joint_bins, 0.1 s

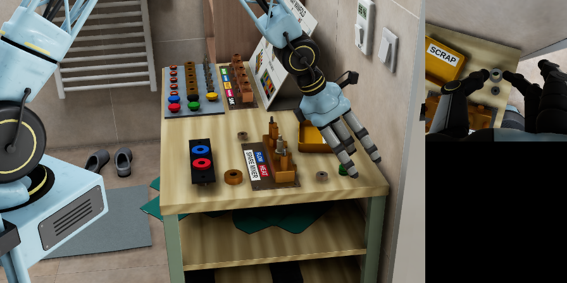R joints 14 38 -15 111 22 7 82, 711 -343 86, 35 -27 -90, -61 -79 0, 26, tips 0 -26 176, 30 95 176, 0 23 178, -30 95 176. Torso joints 485. Camera -374 -780 724, 70 53 -47, 58 -82 -6

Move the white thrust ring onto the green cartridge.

129 129 129 128 128 127 128 19 128 128 128 128 128 128 128 128 128 128 128 128 128
